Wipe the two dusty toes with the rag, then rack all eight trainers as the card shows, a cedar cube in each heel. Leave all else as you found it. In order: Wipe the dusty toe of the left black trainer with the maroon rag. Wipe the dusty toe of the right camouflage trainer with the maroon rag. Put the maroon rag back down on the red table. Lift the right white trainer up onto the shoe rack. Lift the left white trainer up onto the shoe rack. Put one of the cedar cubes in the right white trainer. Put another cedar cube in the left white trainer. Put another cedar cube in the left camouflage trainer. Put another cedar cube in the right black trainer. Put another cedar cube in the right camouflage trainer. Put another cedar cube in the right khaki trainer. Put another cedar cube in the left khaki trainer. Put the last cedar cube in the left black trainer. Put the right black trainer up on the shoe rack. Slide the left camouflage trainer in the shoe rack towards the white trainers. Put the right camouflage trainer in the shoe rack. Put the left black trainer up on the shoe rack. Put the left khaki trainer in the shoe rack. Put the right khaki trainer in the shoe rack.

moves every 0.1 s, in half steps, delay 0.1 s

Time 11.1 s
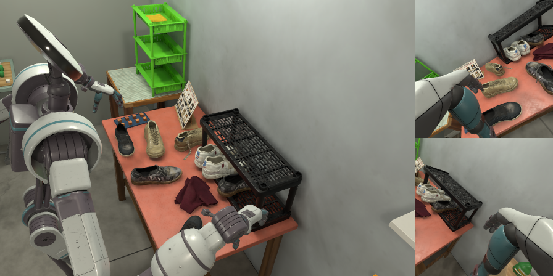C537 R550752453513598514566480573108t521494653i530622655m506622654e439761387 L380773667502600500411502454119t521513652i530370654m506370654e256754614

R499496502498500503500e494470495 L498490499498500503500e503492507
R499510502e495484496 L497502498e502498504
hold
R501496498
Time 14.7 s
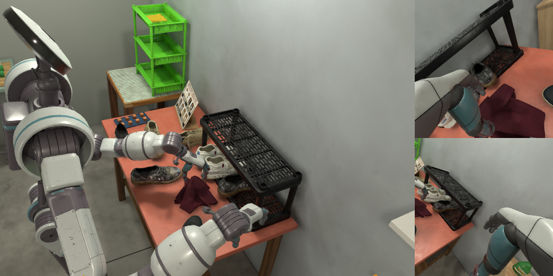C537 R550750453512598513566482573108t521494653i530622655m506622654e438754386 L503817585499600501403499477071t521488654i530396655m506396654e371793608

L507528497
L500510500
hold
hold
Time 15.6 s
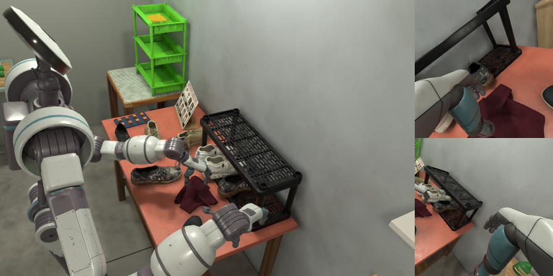C537 R550750453512598513566482573108t521494653i530622655m506622654e438754386 L506824583500600500402500478071t521488654i530396655m506396654e371794605

L500562497e489504495
L498558496
L500546500t500499500i500501500m500502500
L498536499t500496500i500504500m500505500
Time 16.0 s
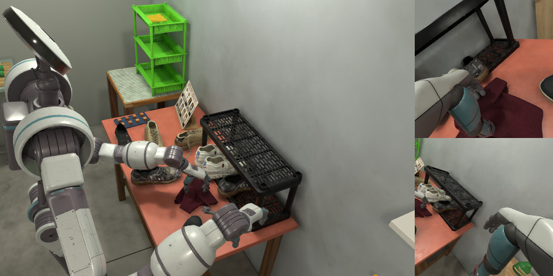C537 R550750453512598513566482573108t521494653i530622655m506622654e438754386 L506837582500600500402500478071t521488654i530396655m506396654e369795604

L500526500
L500514500t500496500i500505500m500505500
Lt500496500i500505500m500505500
Li500505500m500505500
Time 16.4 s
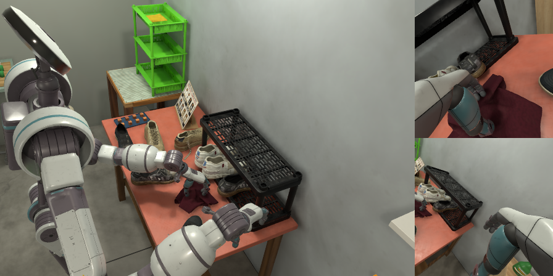C537 R550750453512598513566482573108t521494653i530622655m506622654e438754386 L506842582500600500402500478065t521485654i530399655m506400654e368796603

Li500505500m500505500
Lt500496500i500505500m500505500
Lt500495500i500506500m500505500
Li500506500m500505500
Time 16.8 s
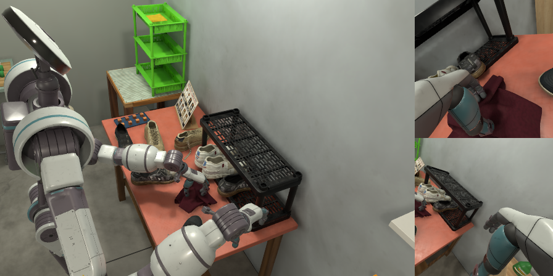C537 R550750453512598513566482573108t521494653i530622655m506622654e437754386 L505842582500600500402500478058t521484654i530406655m506406654e368796603

Lt500495500i500506500m500505500
Lt500494500i500506500m500505500
Li500506500m500505500
Lt500494500i500507500m500505500
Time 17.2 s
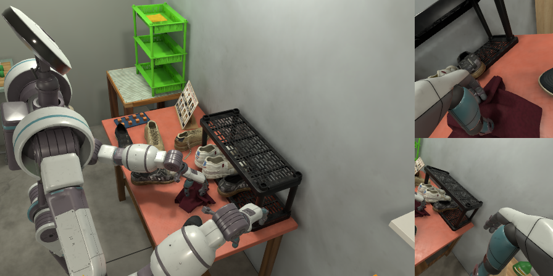C537 R550750453512598513566482573108t521494653i530622655m506622654e438754386 L505842582500600500402500478049t521482654i530412655m506412654e368796603

Lt500493500i500507500m500505500
Lt500492500i500507500m500505500
L502504501t501492499i500507499m500505500
Lt501491499i500507499m500505500
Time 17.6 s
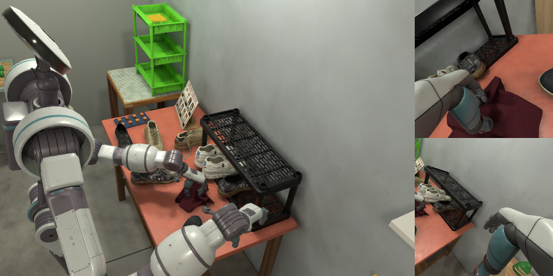C537 R550750453512598513566482573108t521494653i530622655m506622654e438754386 L505842582500600500402500478039t521478654i530420655m506418655e368796603

Lt501491499i500507499m500505500
L500504500t500493500i500505500m500505500
Lt500493500i500505500m500505500
Lt500493500i500505500m500505500
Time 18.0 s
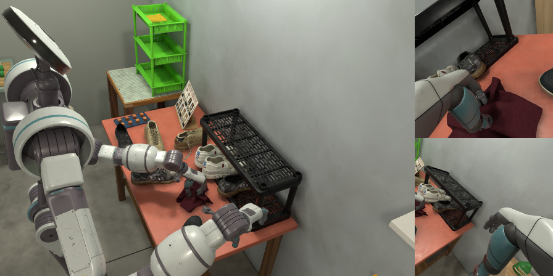C537 R550750453512598513566482573108t521494653i530622655m506622654e438754386 L505842582500600500402500478027t521473653i530427654m506424655e368796603

Lt500498500i500505500m500505500
Li500506500m500505500
Li500506500m500505500
Li500507499m500505499
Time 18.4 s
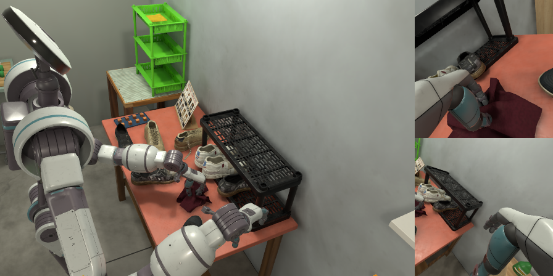C537 R550750453512598513566482573108t521494653i530622655m506622654e438754386 L505842582500600500402500478019t521471654i530432655m506430655e368796603

Li500506499m500506500
Lm500505500
Lm500505500
Lt501488498i500505498m500501499
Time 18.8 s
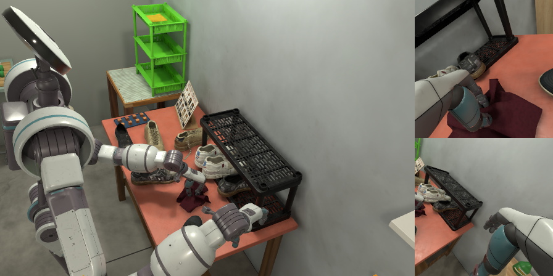C537 R550750453512598513566482573108t521494653i530622655m506622654e438754386 L506842582500600500402500478014t521471654i530438655m506436655e368796603

Lt502479496i499511496m500503498
Lt503470492i499516493m500505496
Lt503472492i499516493m500506496
Lt503473492m501506497
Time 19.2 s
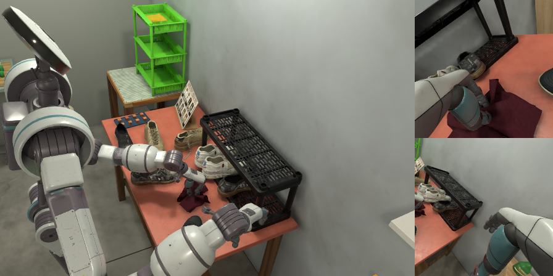C537 R550750453512598513566482573108t521494653i530622655m506622654e438754386 L505842582500600500402500478006t521466653i529439654m506439653e368796603

Lm501505498
Lm501505498
Lt503473492m500506498
L500500500
L500480500
L502454501t503473492m501506497
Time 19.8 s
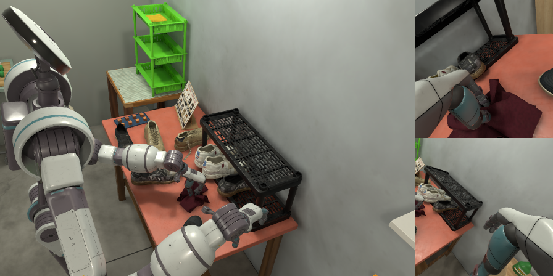C537 R550750453512598513566482573108t521494653i530622655m506622654e438754386 L505842582500600500402500478003t521464653i532439654m506441653e368796603

L502420501
L499400502500504500500
L491402509501516498500
L485416517501532496500e496474571
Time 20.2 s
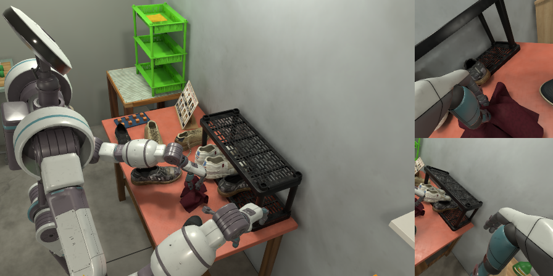C537 R550750453512598513566482573108t521494653i530622655m506622654e438754386 L506828582501600500402501479003t521463653i532439655m507441654e370795605

L478432526500540493500e482468586
L477438532500542493500
L474444536499542492500
L473450537497542493500
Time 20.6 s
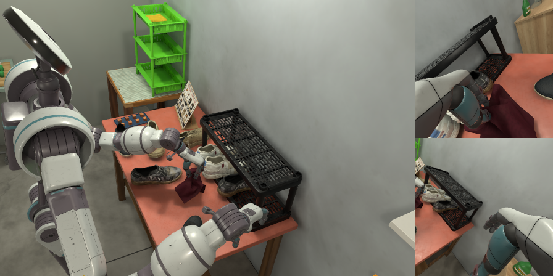C537 R550750453512598514566482573108t521494653i530622655m506622654e438754386 L502813586506600501400506503003t521463653i532438655m507441654e367789620

L471456536496542495500
L473458537496542495500
L472462539495542494500
L472466542495542494500
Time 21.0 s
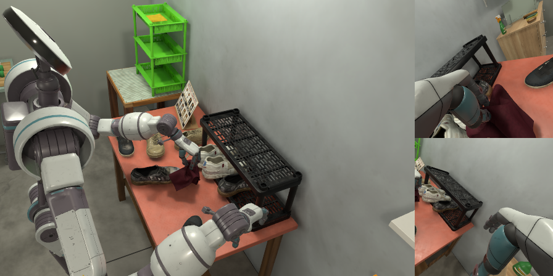C537 R550750453512598514566482573108t521494653i530622655m506622654e438754386 L497804593510599498406510531003t522463653i532438655m507441654e362780636

L471468543495540494500
L471470543495540494500
L471474543493542493500
L470478545492542494500
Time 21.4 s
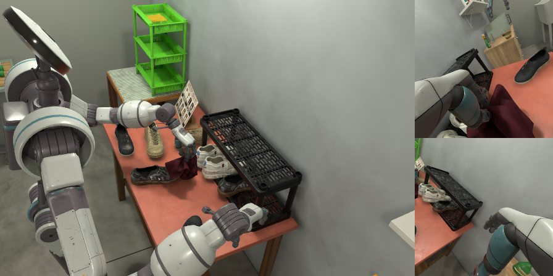C537 R550750453512598514566482573108t521494653i530622655m506622654e438754386 L491797601514599492419516556003t522462653i532438655m507441654e357771648

L469482547494542495500
L469482547492542497500
L468488548492542497500
L468492548492542497500
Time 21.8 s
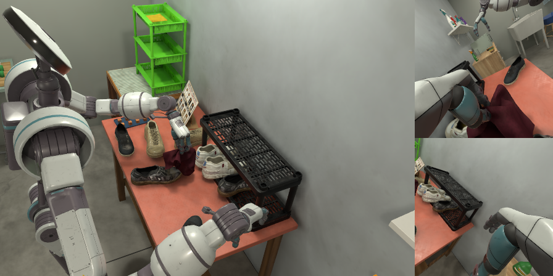C537 R550750453512598513566482573108t521494653i530622655m506622654e438754386 L485793610515598483439522576002t522462653i532438655m507441654e354764655

L466498550492542497500
L467502553493542500500
L467508553493542500500
L465514551493542500500
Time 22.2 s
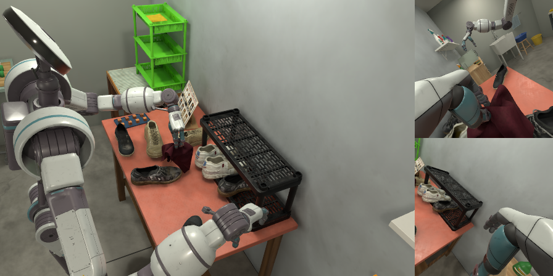C537 R550750453512598513566482573108t521494653i530622655m506622654e438754386 L479792618512596476460527588002t522462653i532438655m507441654e356761657

L465528549493542500500
L466538547492542501500
L472550539492542501500
L477564528493540503500
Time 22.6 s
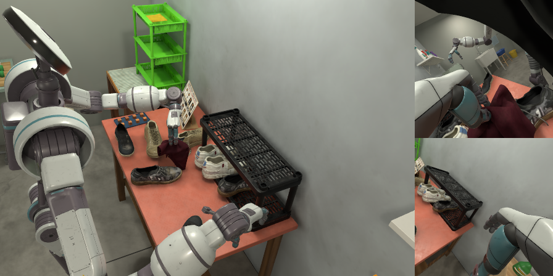C537 R550750453512598513566482573108t521494653i530622655m506622654e438754386 L471796629504594467491533594002t522462653i532438655m507441654e362759658

L489584505496530502500
L500600483499518502500
L507602470499510502500
L507590470502504501500
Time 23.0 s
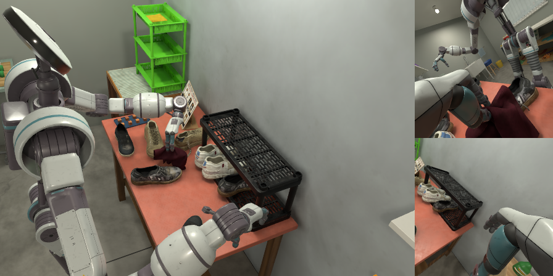C537 R550750453512598513566482573108t521494653i530622655m506622654e438754386 L468809631497593463509537592002t522462653i532438655m507441654e370762654

L505568479
L502548484
L501526491
hold
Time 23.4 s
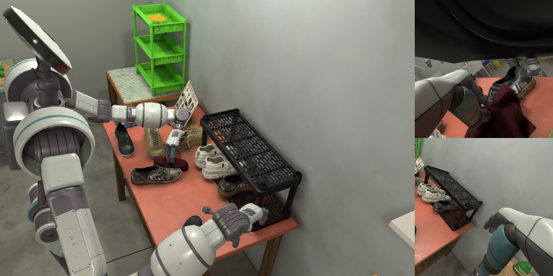C537 R550750453512598513566482573108t521494653i530622655m506622654e438754386 L469826626495593463511537592002t522462653i532438655m507441654e374766648

hold
hold
hold
L498502499
L499510492
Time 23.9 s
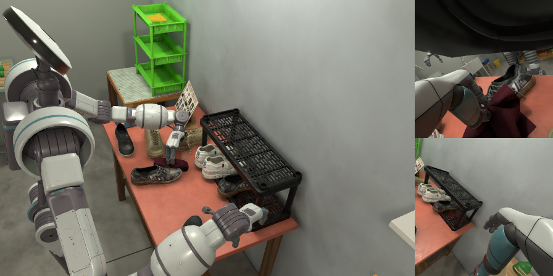C537 R550750453512598513566482573108t521494653i530622655m506622654e438754386 L469828625496593463511537592002t522462653i532438655m507441654e374767648

L496518482500502500500
L476510475
L462496477
L488504486
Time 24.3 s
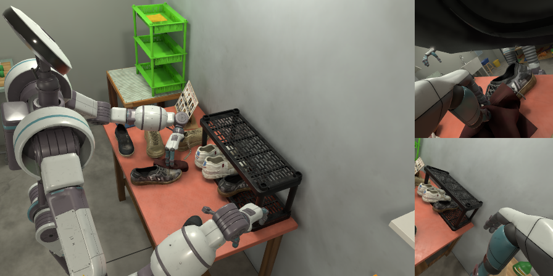C537 R550750453512598513566482573108t521494653i530622655m506622654e438754386 L467830622495593464512537592002t522462653i532438655m507441654e372768647

L532510496
L563512501
L562506500
L520498490
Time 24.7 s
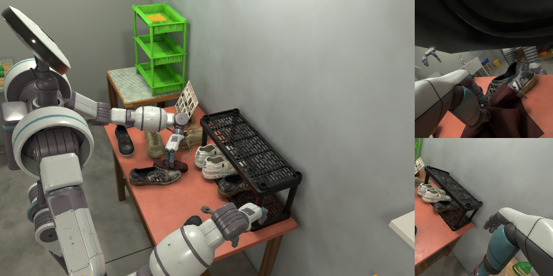C537 R550750453512598513566482573108t521494653i530622655m506622654e438754386 L468830621496593463512537592002t522462653i532438655m507441654e375768645

L471492482
L440492477
L442496478
L486508485
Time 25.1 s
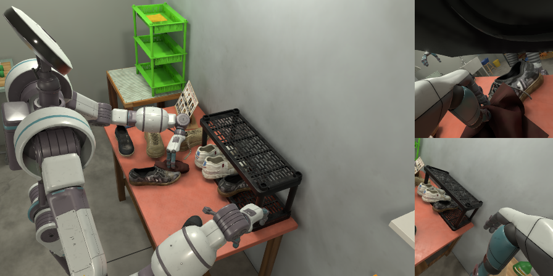C537 R550750453512598513566482573108t521494653i530622655m506622654e438754386 L468829618495593464512536592002t522462653i532438655m507441654e372769645

L535516496
L564516500
L560508499
L517498490
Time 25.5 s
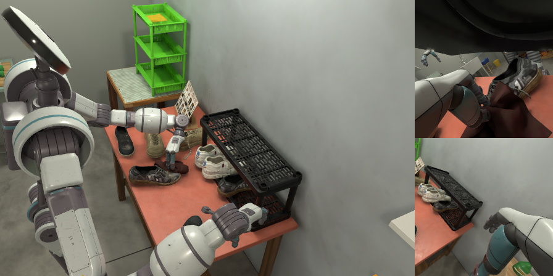C537 R550750453512598513566482573108t521494653i530622655m506622654e437754386 L471830617495593464512537592002t522462653i532438655m507441654e376770644

L470490483
L439492478
L444498479
L485508487
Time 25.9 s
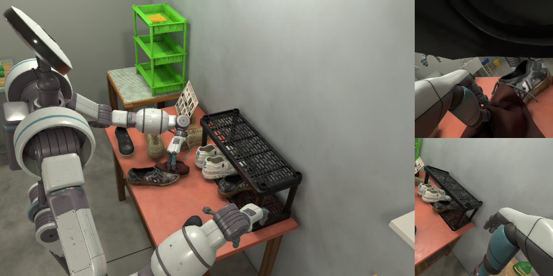C537 R550750453512598513566482573108t521494653i530622655m506622654e438754386 L471829615495593464512536592002t521462653i532438655m507441654e373771644

L534518495
L562516500
L560506499
L517496493
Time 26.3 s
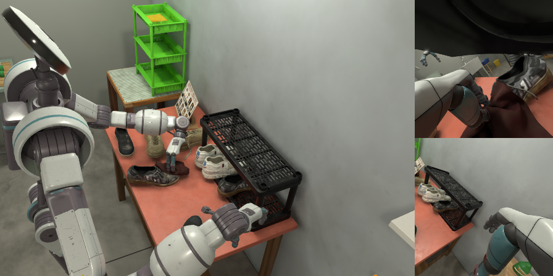C537 R550750453512598513566482573108t521494653i530622655m506622654e437754386 L472830614495593464512537592002t522462653i532438655m507441654e376771642

L470494483
L439494478
L444498479
L487508488
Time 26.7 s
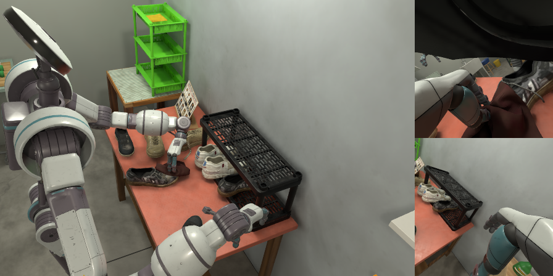C537 R550750453512598513566482573108t521494653i530622655m506622654e438754386 L472829611495593464512537592002t521462653i532438655m507441654e373772642

L534518497
L562518503
L559508503
L519496494
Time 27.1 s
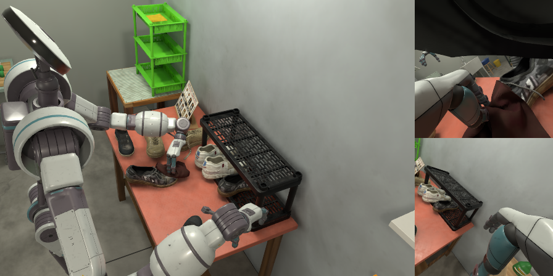C537 R550750453512598513566482573108t521494653i530622655m506622654e438754386 L473830610495593463512537592002t521462653i532438655m507441654e376772641

L475490484
L448492483
L451500482
L490512490
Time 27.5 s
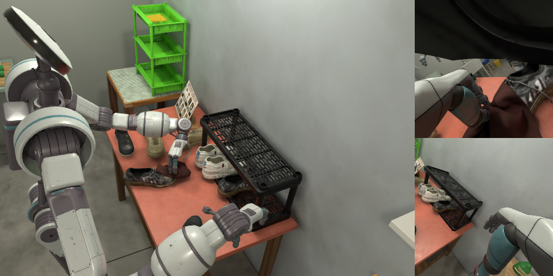C537 R550750453512598513566482573108t521494653i530622655m506622654e438754386 L472829608495593464512536592002t521462653i532438655m507441654e375773641

L531520498
L555518503
L552508503
L515496493500500500500
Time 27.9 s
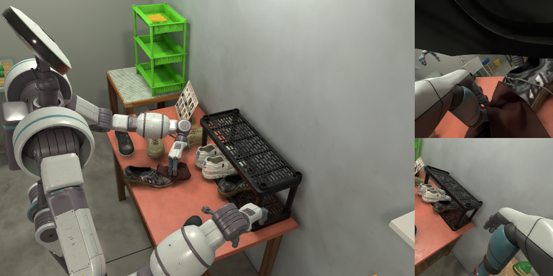C537 R550750453512598513566482573108t521494653i530622655m506622654e438754386 L475831607495593463512537592002t521462653i532438655m507441654e378773639

L475490487
L450494484
L453500483
L488514489
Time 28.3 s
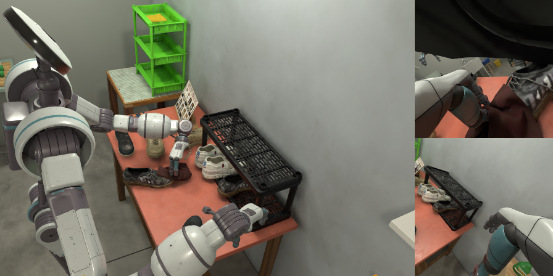C537 R550750453512598513566482573108t521494653i530622655m506622654e438754386 L474830605495593464512537592002t521462653i532438655m507441654e376774639

L527522497
L552522503
L551516505
L532510501
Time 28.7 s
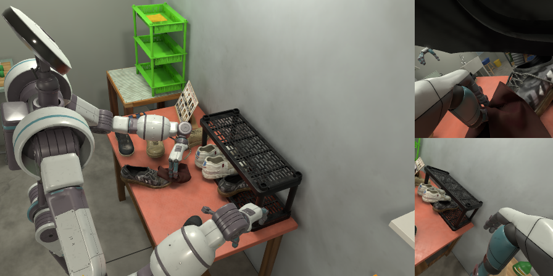C537 R550750453512598513566482573108t521494653i530622655m506622654e438754386 L476833604495593463512537592002t521462653i532438655m507441654e379774637

L510502500
hold
L499498502
hold
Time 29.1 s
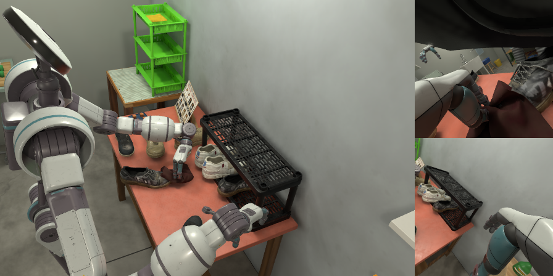C537 R550750453512598513566482573108t521494653i530622655m506622654e438754386 L480834604495593463512537592002t521462653i532438655m507441654e384774635

hold
hold
hold
L500476500
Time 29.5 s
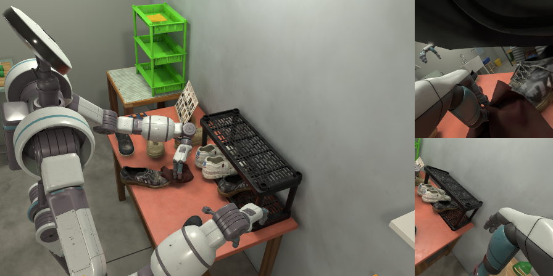C537 R550750453512598513566482573108t521494653i530622655m506622654e438754386 L480834604495593463512537592002t521462653i532438655m507441654e383774635

L500450500
L500420503500498500500
L495408504500492500500
L488406513503480500500
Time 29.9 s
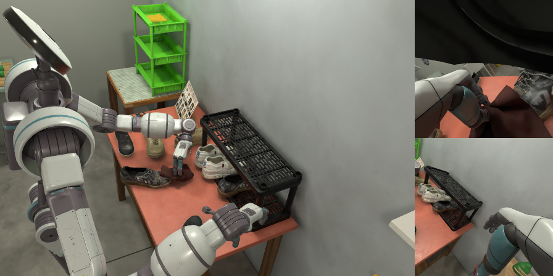C537 R550750453512598514566482573108t521494653i530622655m506622654e438754386 L480828604496593464512537592002t521462653i532438655m507441654e382772638

L478416524504468501500
L471430536504460501500
L468440544504458501500
L463452547504460501500
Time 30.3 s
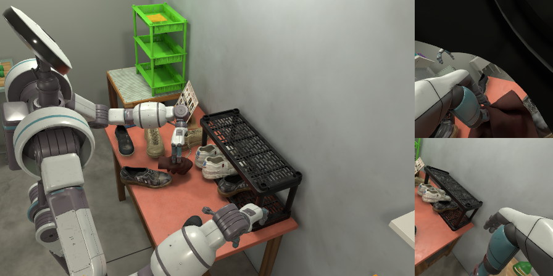C537 R550750453512598514566482573108t521494653i530622655m506622654e438754386 L477808609502594467493533594002t521462653i532438655m507441654e369771645

L462460549504460501500e407484534
L462468549506460502500
L462472549506460502500
L462476546506460502500
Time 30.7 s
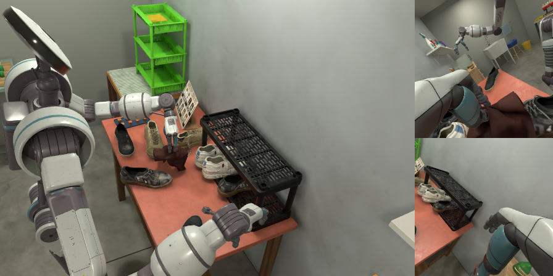C537 R550750453512598514566482573108t521494653i530622655m506622654e437754386 L470799619510596473466529590002t520462653i532438655m507441654e350768652

L462480546505460504500t504475492
L463480547505460504500
L463484547505460504500
L462486546505460504500
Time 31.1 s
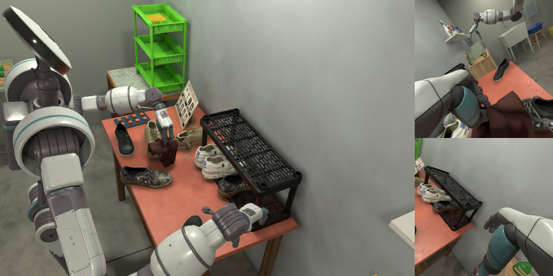C537 R550750453512598514566482573108t521494653i530622655m506622654e437754386 L462794629514597480441524577002t519462653i532439655m507440654e333764655

L460490545505460504500
L460492545505460504500
L461494543504460505500
L461496543504460505500
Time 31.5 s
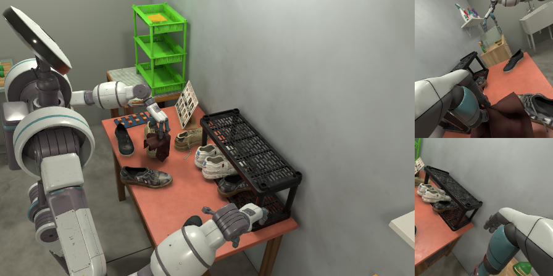C537 R550750453512598514566482573108t521494653i530622655m506622654e437754386 L456792638516598487423520561001t519461653i532439655m507440654e317758657

L462498546504460505500
L460502545504460505500
L458504544503460507500
L457506543503460507500
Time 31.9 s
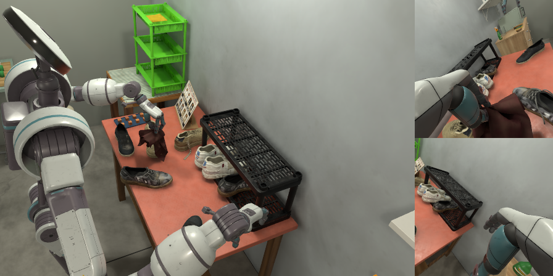C537 R550750453512598514566482573108t521494653i530622655m506622654e437754386 L447792648514599494407515534001t518461653i532439654m507440654e304752657

L456508544503460507500e452494480
L456514544503460507500
L454518543501460508500
L452522542501460508500
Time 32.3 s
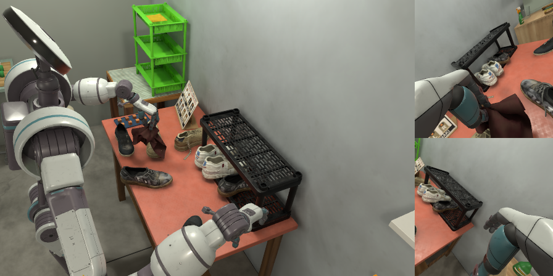C537 R550750453512598514566482573108t521494653i530622655m506622654e437754386 L437794658511599499401511506001t518461653i532439654m507440654e293750654

L449528540500460507500
L447536536500460507500
L446546530500460507500
L448558521499458509500m500508496
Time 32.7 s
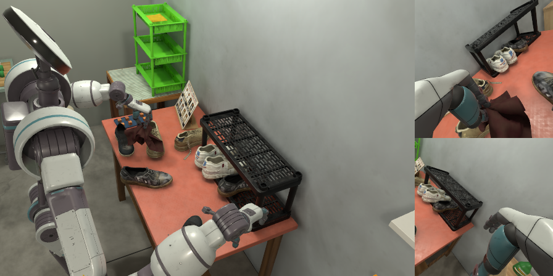C537 R550750453512598514566482573108t521494653i530622655m506622654e437754386 L427799666506600500403506478001t518461653i532440654m507440654e286753647

L452572512499460509500
L457588501500472507500
L463600490499484504500
L466600485
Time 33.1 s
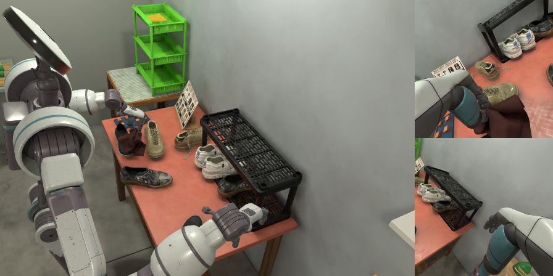C537 R550750453512598514566482573108t521494653i530622655m506622654e438754386 L418810669502600500411501455001t517461653i532440654m506440654e281762634

L472588484502498501500
L478568489
L486548492
L492526497
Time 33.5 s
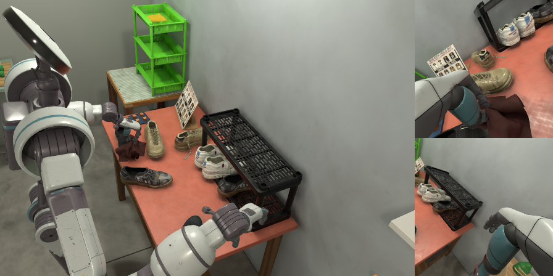C537 R550750453512598513566482573108t521494653i530622655m506622654e438754386 L411830666500600500413500451001t517461653i532440654m506440654e278767624

hold
hold
hold
hold
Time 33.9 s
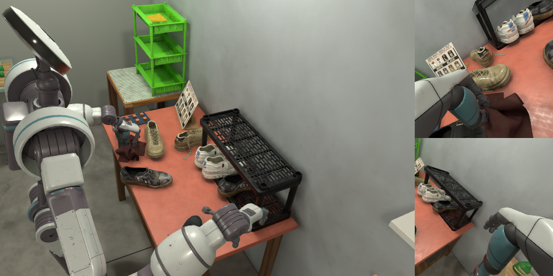C537 R550750453512598513566482573108t521494653i530622655m506622654e438754386 L410833666500600500413500451001t517461653i532440654m506440654e277768623

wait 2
L500508497
L499514494
L492510504
L477498528
L478500524
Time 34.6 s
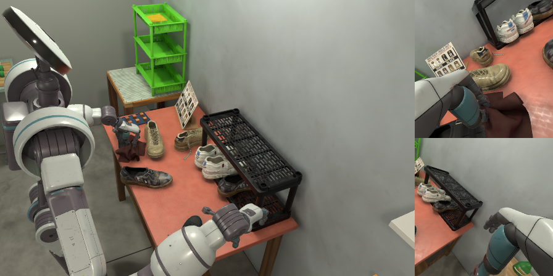C537 R550750453512598513566482573108t521494653i530622655m506622654e438754386 L410833666500600500413500452001t517461653i532440654m506440654e277768623

L493512490
L510516453
L516514437
L507500460
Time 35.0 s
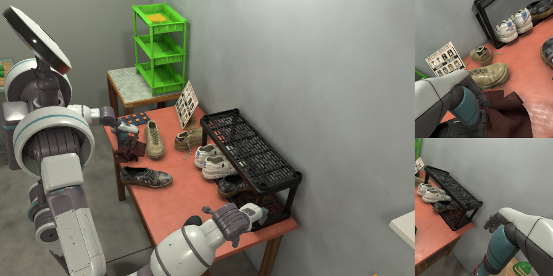C537 R550750453512598513566482573108t521494653i530622655m506622654e438754386 L409834663500600500413500451001t517461653i532440654m506440654e276768622

L489490505
L472488542
L465496556
L477504532
